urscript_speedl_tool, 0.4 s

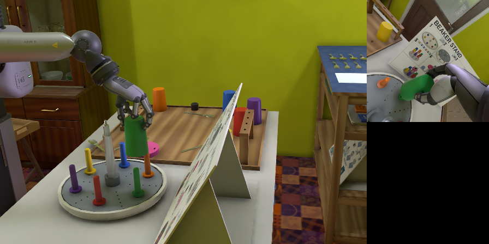R -127 338 868, 0 100 0, 94 0 -34, 41, tips 13 12 105, 20 66 106, 5 66 105, -8 36 47. Base. Camera 1336, -2 37 93, 100 4 0

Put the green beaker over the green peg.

speedl(in_tool([-0.031, 0.008, 0.040, 0.00, 0.00, 0.00]), a=5)
rq_move(171)
set_thumb([0.000, 0.000, 0.000])
set_index([0.000, 0.000, 0.000])
set_middle([0.000, 0.000, 0.000])
set_ring([0.000, 0.000, 0.000])
set_base([0.000, 0.000, 0.000])
